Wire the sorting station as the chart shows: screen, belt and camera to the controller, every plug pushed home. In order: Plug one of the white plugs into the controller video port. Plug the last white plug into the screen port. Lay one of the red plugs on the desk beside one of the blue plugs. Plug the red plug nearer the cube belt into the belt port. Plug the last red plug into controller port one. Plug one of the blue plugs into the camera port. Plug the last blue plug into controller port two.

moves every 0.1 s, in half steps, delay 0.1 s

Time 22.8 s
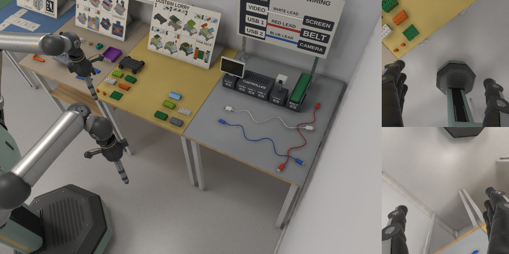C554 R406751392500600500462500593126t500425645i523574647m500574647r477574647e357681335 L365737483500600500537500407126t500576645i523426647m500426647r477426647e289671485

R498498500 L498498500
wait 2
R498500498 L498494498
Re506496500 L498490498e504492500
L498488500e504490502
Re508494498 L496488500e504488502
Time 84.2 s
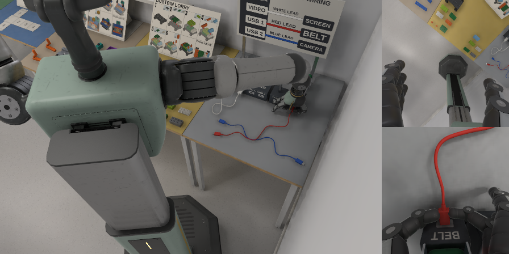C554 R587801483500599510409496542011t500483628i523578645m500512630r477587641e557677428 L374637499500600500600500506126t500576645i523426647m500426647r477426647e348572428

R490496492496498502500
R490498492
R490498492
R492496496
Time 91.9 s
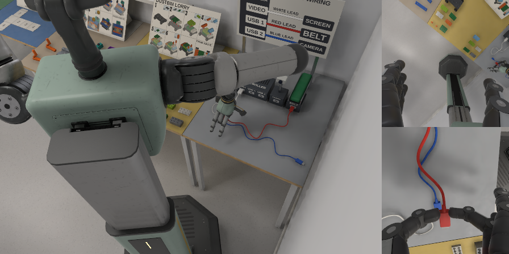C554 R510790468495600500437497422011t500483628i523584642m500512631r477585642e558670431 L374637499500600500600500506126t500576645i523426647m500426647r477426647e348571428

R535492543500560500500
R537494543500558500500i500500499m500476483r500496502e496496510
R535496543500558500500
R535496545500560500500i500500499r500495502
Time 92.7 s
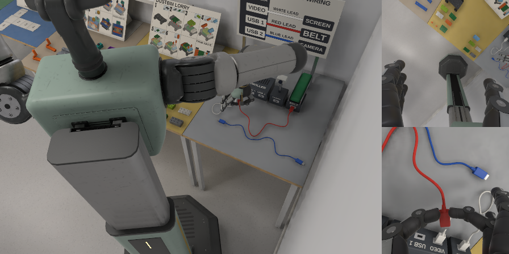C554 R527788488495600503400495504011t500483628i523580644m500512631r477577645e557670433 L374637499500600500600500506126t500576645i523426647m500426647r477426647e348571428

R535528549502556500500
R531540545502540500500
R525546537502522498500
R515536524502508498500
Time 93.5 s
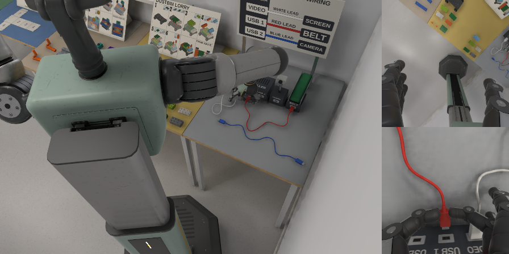C554 R537801502497600504411495545011t500483628i523577645m500512631r477577645e546681442 L374637499500600500600500506126t500576645i523426647m500426647r477426647e348571428

hold
hold
hold
R502494506504504498500
R504494512506506498500
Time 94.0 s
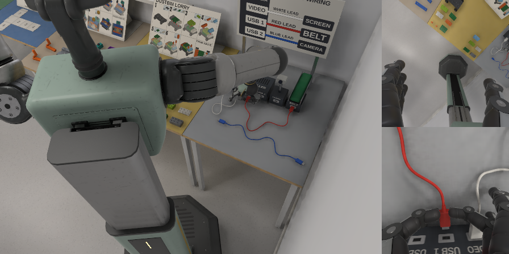C554 R537801503497600505411495546011t500483628i523577645m500512631r477577645e546681442 L374637499500600500600500506126t500576645i523426647m500426647r477426647e348571428

R504496512
R504496510502500500500
R504496508
R504496508
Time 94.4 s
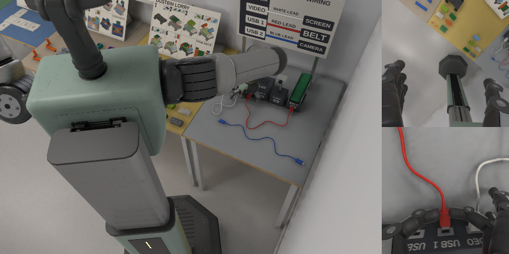C554 R538800506498600507412495547011t500483628i523577645m500512631r477577645e546681442 L374637499500600500600500506126t500576645i523426647m500426647r477426647e348571428

R502498506
R504498506
R504496506500498498500
R502496506502496498500
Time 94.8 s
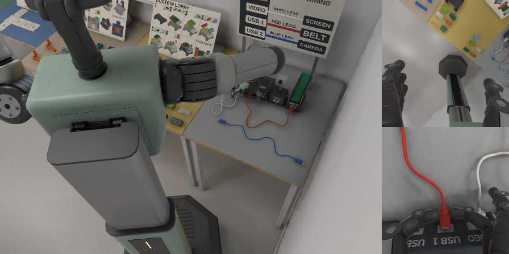C554 R539800507498600507412495547011t500483628i523577645m500512631r477577645e544681443 L374637499500600500600500506126t500576645i523426647m500426647r477426647e348571428

R502496510504494498500
R504496512504492498500
R504494516504494498500
R504494518506494498500
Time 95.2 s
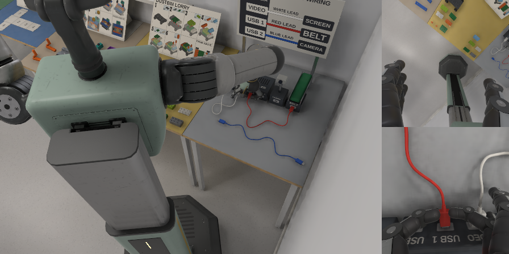C554 R540800508499600508409496542011t500483629i523577645m500512631r477577645e544681444 L374637499500600500600500506126t500576645i523426647m500426647r477426647e348571428

R507494520
R504494518506498500500
R505494520506500498500
hold
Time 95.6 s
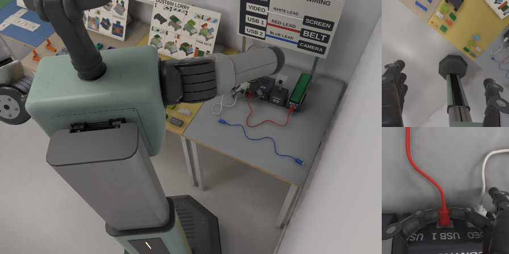C554 R541800509500599511409495540011t500483629i523577645m500512631r477577645e544681443 L374637499500600500600500506126t500576645i523426647m500426647r477426647e348572428

R500494510500500502500
R496496502498500502500
R494496496496500502500
R492496492494498504500
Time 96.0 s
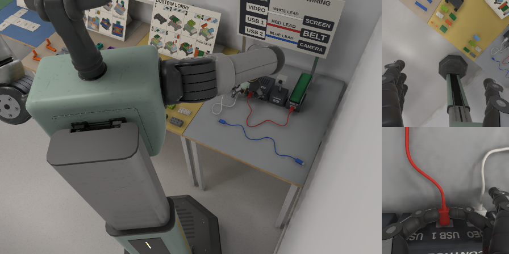C554 R541800509499600510409495541011t500483629i523577645m500512631r477577645e544681444 L374637499500600500600500506126t500576645i523426647m500426647r477426647e348572428

R490498492
hold
R492498496500498500500
R494498500502498498500
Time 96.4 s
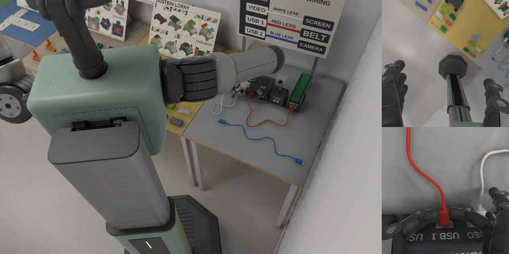C554 R540800509498600508409495541011t500483629i523577645m500512630r477577645e544681444 L374637499500600500600500506126t500576645i523426647m500426647r477426647e348571428

R496498500
hold
hold
R496496500500500502500t500512493m500482488
R496496502t500504498m500493497
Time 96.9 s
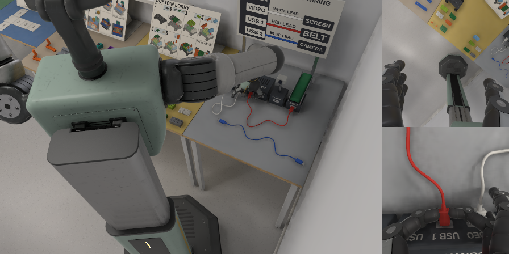C554 R540800509499600509409496541011t500483629i523577645m500512630r477577645e544681444 L374637499500600500600500506126t500576645i523426647m500426647r477426647e348571428

R496494502t500499500m500499500
R496492500502498502500m500501500
R498492498504500504500t500499500
R498492496504500504500m500501499
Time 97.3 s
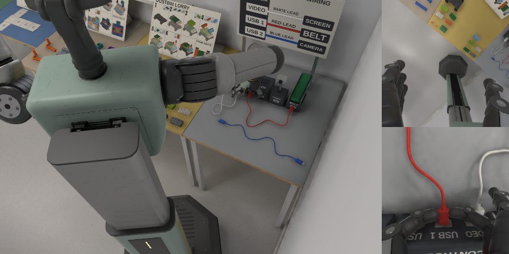C554 R540800509497600509409494541014t500481629i523577645m500513631r477577645e544681444 L374637499500600500600500506126t500576645i523426647m500426647r477426647e348571428

R494486490t500497499i500502499m500503499r500502499
R490480482500502500500t500494499i500509495m500509499r500510495e516482492
R483468468500512500500t500491500i500514493m500510500r500517491
R485458454498524500500t500495500i500518490r500516490
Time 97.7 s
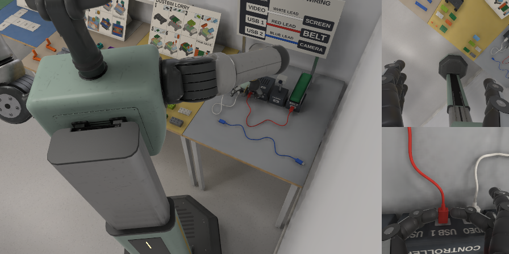C554 R539797508496599511409492541019t500479629i523579644m500516630r477579644e548678441 L374637499500600500600500506126t500576645i523426647m500426647r477426647e348571428

R504460428498538500500t500498500i500513492r500515490
R528474407498550500500i500511492r500510492
R545484397498554500500t500501500i500507494r500507494
R555492397498552500500r500503497
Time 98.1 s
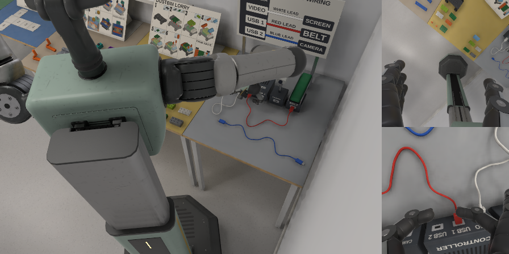C554 R540790493499599510424493564032t500474629i523597634m500523631r477599632e559672429 L374637499500600500600500506126t500576645i523426647m500426647r477426647e348571428

R561496394496552500500r500502498
R561498396496552502500i500502498r500502498
R561496398498554502500i500503497
R559496398498556500500
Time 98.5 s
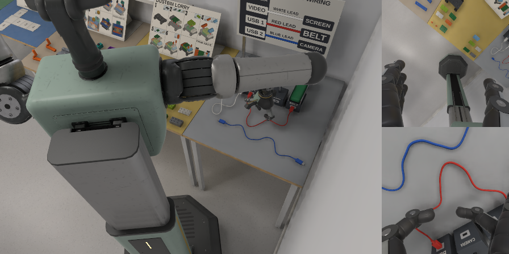C554 R554789471502600508455494589031t500475629i523600631m500524631r477598633e567664414 L374637499500600500600500506126t500576645i523426647m500426647r477426647e348571428

R559498398498558500500r500505495
R558498402498560502500
R556498407498560502500
R556502411498560502500
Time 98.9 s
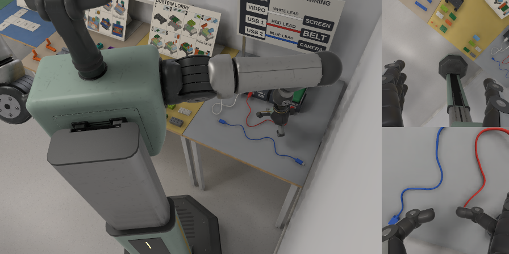C554 R567789449504600505499495600031t500475629i523600631m500524631r477597634e571654403 L374637499500600500600500506126t500576645i523426647m500426647r477426647e348571428

R556514409498558502500
R556524409498552500500
R548532419498540500500
R536532439500526502500
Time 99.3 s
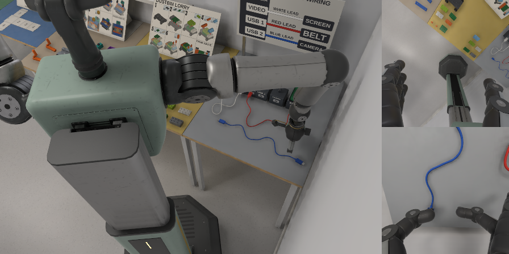C554 R579793429505600501541497591031t500475629i523600631m500524631r477598634e572650399 L374637499500600500600500506126t500576645i523426647m500426647r477426647e348572428

R521524461500514500500
R511514478500506500500
R504506488500502500500
hold
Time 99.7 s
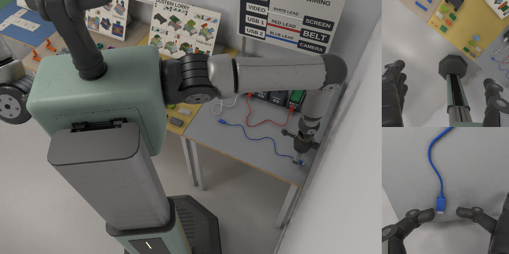C554 R585799420504600500553498585031t500475629i523600631m500524631r477598634e572653399 L374637499500600500600500506126t500576645i523426647m500426647r477426647e348572428

hold
hold
hold
R494504500502502500500
R490512500502506498500
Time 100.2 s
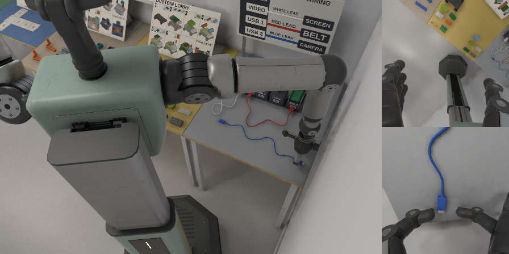C554 R586799419504600500554498584031t500475629i523600631m500524631r477598634e572654399 L374637499500600500600500506126t500576645i523426647m500426647r477426647e348572428

R488520500500508498500
R490526500500508500500
R492526500
R494520498
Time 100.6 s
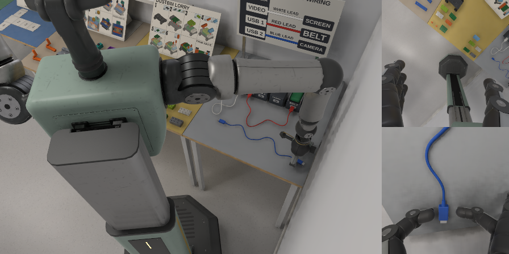C554 R583805419504600500558498581031t500475629i523600631m500524631r477598634e571658400 L374637499500600500600500506126t500576645i523426647m500426647r477426647e348572428

R496514498
R500508498500502498500
hold
hold
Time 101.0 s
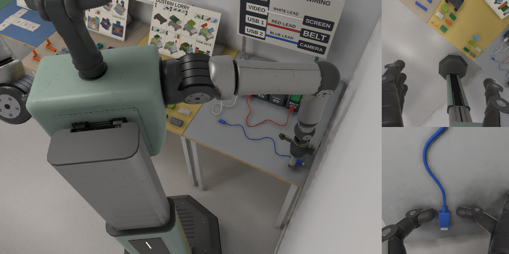C554 R583807420505600500559497581031t500475628i523600631m500524630r477598634e570661401 L374637499500600500600500506126t500576645i523426647m500426647r477426647e348571428

Rt500500501
hold
Rt500501501i500502498m500498500
R498500498502500500500t500504501m500495500
hold
Ri500503497m500495500
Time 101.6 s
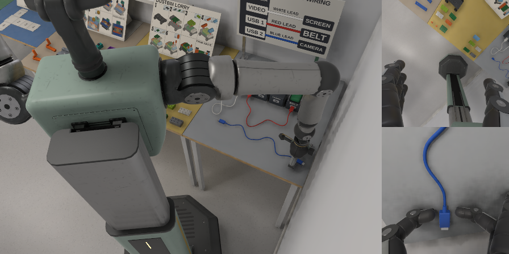C554 R583807419504600500559497581027t500476628i523599632m500521630r477598634e570661401 L374637499500600500600500506126t500576645i523426647m500426647r477426647e348572428

R500500500500502500500t500503500m500495500
Rt500503500m500495500
Rm500495500
Rt500503500m500495500
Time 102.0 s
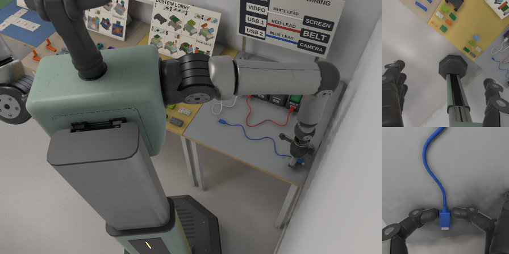C554 R583807419504600500560497580018t500480628i523599632m500515630r477598634e570661401 L374637499500600500600500506126t500576645i523426647m500426647r477426647e348572428

Rt500503500m500495500
Rt500501501m500499500
Rt500504498i500502498m500492495r500504497
R498500500t500510494i500499501m500484489r500501499
R498498500t500514492i500496503m500477484r500497502
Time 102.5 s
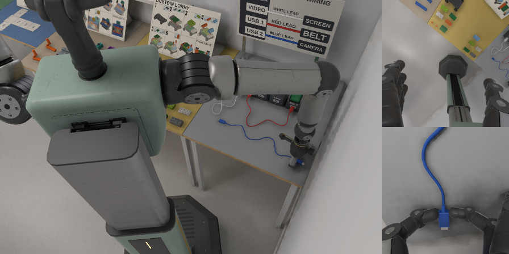C554 R583807419504600500560497580014t500481629i523599632m500513631r477598633e570661401 L374637499500600500600500506126t500576645i523426647m500426647r477426647e348572428

R498490500i500494505m500479486r500493505
R496480498500498500500t500515492i500493506m500478485r500494505
R496460502500494500500i500494505r500493505
R494444512500488498500i500495503m500477485r500493504
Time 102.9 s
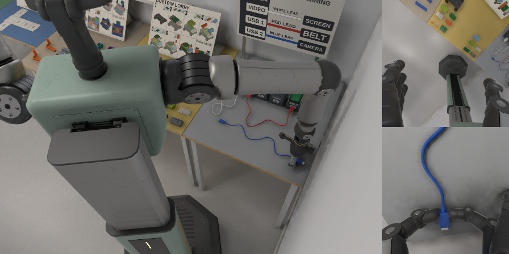C554 R583806420504600500559497580011t500482628i523594636m500511630r477594636e571659401 L374637499500600500600500506126t500576645i523426647m500426647r477426647e348572428

R487438530500472498500i500496502
R477442549500458500500m500477484r500494503
R474456563500446500500r500493504
R472472573500440500500
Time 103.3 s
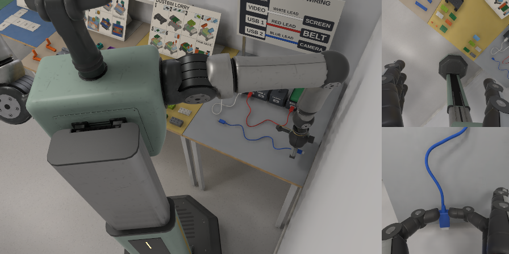C554 R580793426505600501542497591011t500483628i523585642m500511630r477587641e572649399 L374637499500600500600500506126t500576645i523426647m500426647r477426647e348571428

R470482577500438500500r500493503
R468486577502438500500
R466488579502438500500
R466492577500438500500
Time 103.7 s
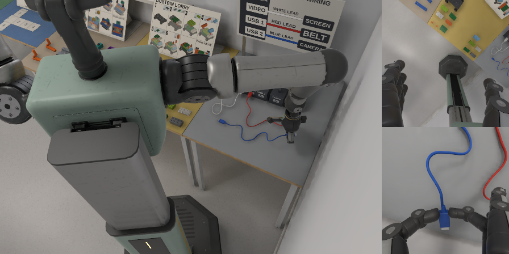C554 R574789443504600505496496600011t500483628i523584643m500511630r477578645e572651401 L374637499500600500600500506126t500576645i523426647m500426647r477426647e348572428

R470494577500438500500e491530534
R470496579500436500500
R470498581502436500500
R474504573500438500500
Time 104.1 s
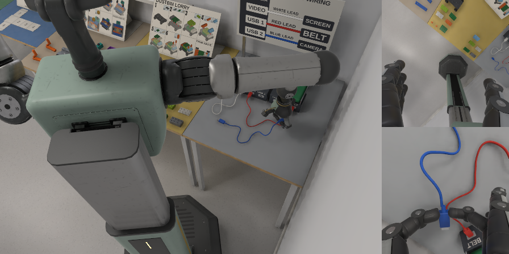C554 R567787461501600506450495586011t500483628i523584643m500511630r477578645e570657408 L374637499500600500600500506126t500576645i523426647m500426647r477426647e348572428

R480512579502438498500
R486524576502440498500
R496538564500456500500
R505546548500476500500
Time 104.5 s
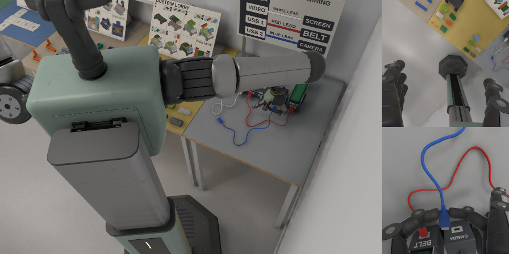C554 R563791478499600507416495554011t500483628i523584643m500511630r477578645e565667419 L374637499500600500600500506126t500576645i523426647m500426647r477426647e348571428

R507538530
R506522516
R504508504502500498500
hold
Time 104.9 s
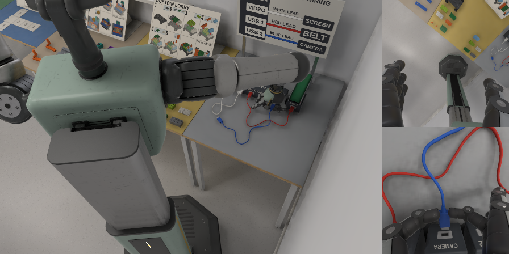C554 R564799486497600506411495545011t500483628i523584643m500511630r477578645e559675427 L374637500500600500600500506126t500576645i523426647m500426647r477426647e348571428

R498498498
hold
hold
R502500506500502500500
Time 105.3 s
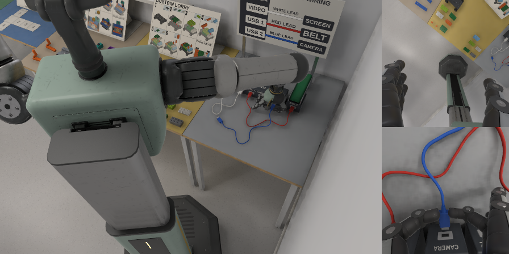C554 R565800486498600507411495545011t500483628i523584643m500511630r477578645e558675427 L374637499500600500600500506126t500576645i523426647m500426647r477426647e348571428

R506504514502504498500
R506502516
R506500512
R504498508
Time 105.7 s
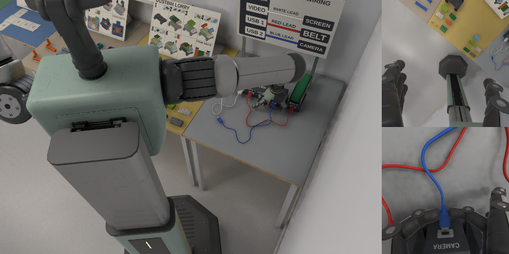C554 R566801489499600507412495547011t500483628i523584643m500511630r477578645e557677429 L374637499500600500600500506126t500576645i523426647m500426647r477426647e348571428

R504496506
R502496506
R502498506
R502498506500498500500
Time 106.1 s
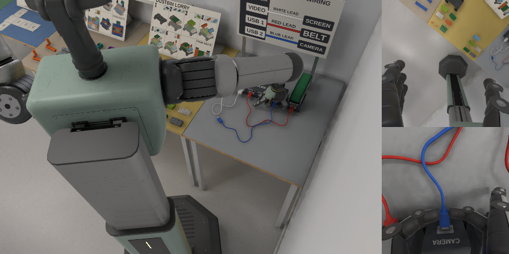C554 R567801491499600507412496547011t500483628i523584643m500511630r477578645e555678431 L374637499500600500600500506126t500576645i523426647m500426647r477426647e348571428

R502496506500496500500
R504496510502496498500
R504494514504494498500
R504494516506494498500
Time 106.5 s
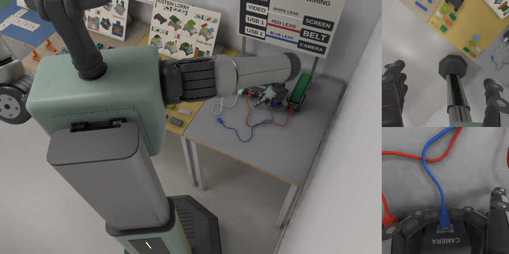C554 R568801492499600507411496545011t500483628i523584643m500511630r477578645e554678432 L374637499500600500600500506126t500576645i523426647m500426647r477426647e348571428

R504494518506496498500
R505494520506498498500
R504494518506498498500
R505494520
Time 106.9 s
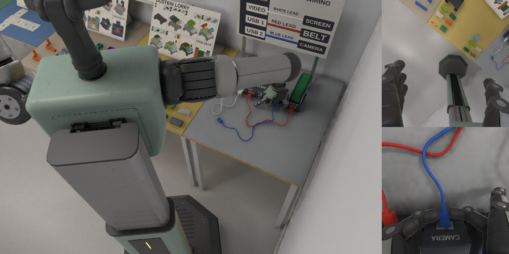C554 R569801493500600509409496542011t500483628i523584643m500512630r477578645e554678432 L374637499500600500600500506126t500576645i523426647m500426647r477426647e348572428

R504494518
R500494510500500502500
R496496502498500502500
R492496496496498502500
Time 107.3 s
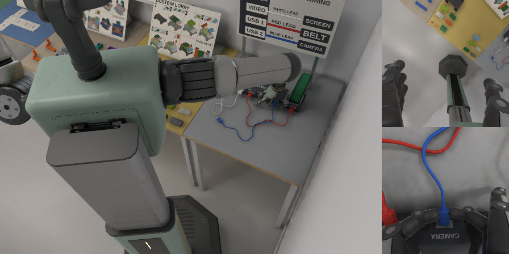C554 R569801493500599510409496542011t500483628i523584643m500512630r477578645e554678432 L374637499500600500600500506126t500576645i523426647m500426647r477426647e348572428

R490496492494498502500
R490498492
hold
R492498496
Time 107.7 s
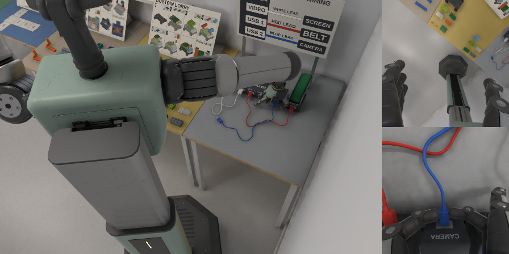C554 R569801493499600508409496542011t500482628i523584643m500511630r477578645e554678433 L374637500500600500600500506126t500576645i523426647m500426647r477426647e348571428

R494498500502498500500
hold
hold
hold
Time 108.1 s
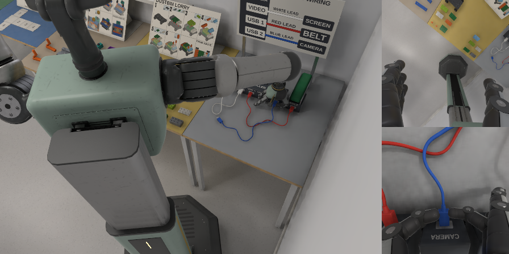C554 R569801493499600508409496541011t500482628i523584643m500511630r477578645e554678432 L374637499500600500600500506126t500576645i523426647m500426647r477426647e348571428

R496496500t500511494i500504497m500482489
Rt500504498i500502499m500493497
R496494502t500499500i500501500m500499500
R496494500m500501500
R496492498t500499500
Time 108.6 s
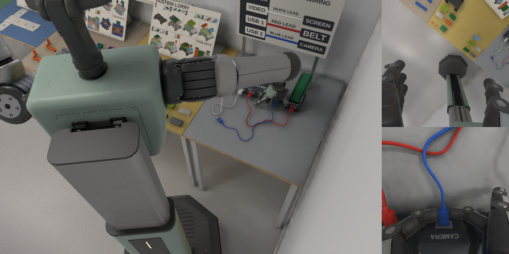C554 R568800493499600508409496541012t500482629i523584643m500512631r477578645e554678433 L374637499500600500600500506126t500576645i523426647m500426647r477426647e348571428

R496492496m500501499
R494488490t500498499i500503498m500504499r500505498
R492480484t500494499i500508495m500509499r500511495
R485468472500494500500t500491500i500513491m500511500r500514492
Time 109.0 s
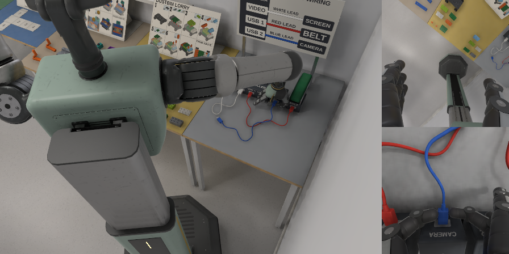C554 R568799493499600508409496541016t500480629i523584643m500514631r477578645e555677431 L374637499500600500600500506126t500576645i523426647m500426647r477426647e348571428

R475460463500488500500t500494500i500513491m500508500r500514492
R451460459498474500500t500498500i500510492r500513491
R423466460498462502500t500501500i500507494m500501500r500511492e520468481
R403480468498456502500i500504497e508480496
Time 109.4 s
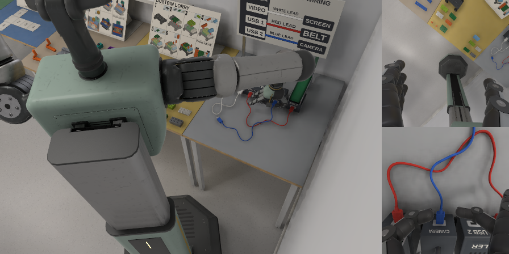C554 R562792486499600508405496531032t500473628i523597634m500523630r477596635e562670424 L374637499500600500600500506126t500576645i523426647m500426647r477426647e348571428

R397492477498454500500i500504496
R395496479498452500500i500504497r500503497
R395498481498452500500
R397498481498448500500
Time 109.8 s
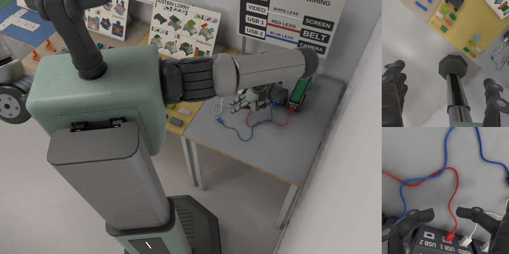C554 R540789480496600506400496496031t500475628i523601631m500524630r477601631e563667424 L374637499500600500600500506126t500576645i523426647m500426647r477426647e348571428

R403500480498446498500r500503497
R404510482498446498500
R408522484498452500500
R422532486500464500500
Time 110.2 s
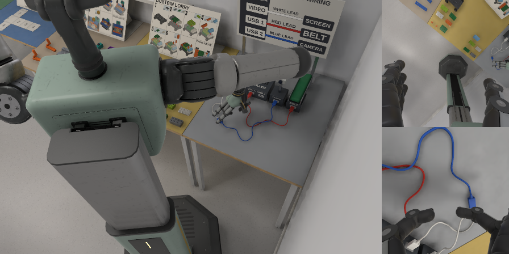C554 R518790477496600503410497457031t500475629i523602629m500524630r477600632e559671429 L374637499500600500600500506126t500576645i523426647m500426647r477426647e348571428

R444536487500476500500e467528533
R466528491500488500500
R482516496500496500500
R492510494
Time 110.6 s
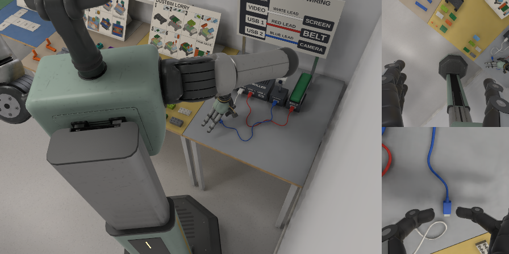C554 R505797475495600501420497440031t500475629i523602629m500524630r477600632e553677435 L374637499500600500600500506126t500576645i523426647m500426647r477426647e348571428

hold
hold
hold
R498504500
R496512502
